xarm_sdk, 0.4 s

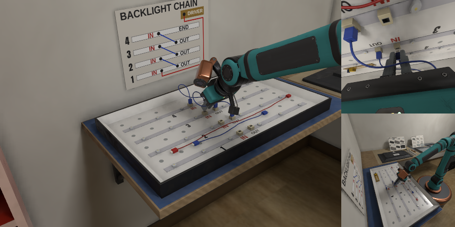R 694 -308 60, 59 -26 -77, 40 92 0, 12. Camera 276 534 554, 49 -72 -48, -84 -53 -7
arm.set_servo_cartesian([694.2, -307.6, 60.2, -179.8, 40.0, 156.6])
arm.set_gripper_position(91)

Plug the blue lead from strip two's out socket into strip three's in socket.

arm.set_servo_cartesian([694.5, -307.7, 51.7, -180.5, 40.1, 155.7])
arm.set_gripper_position(0)
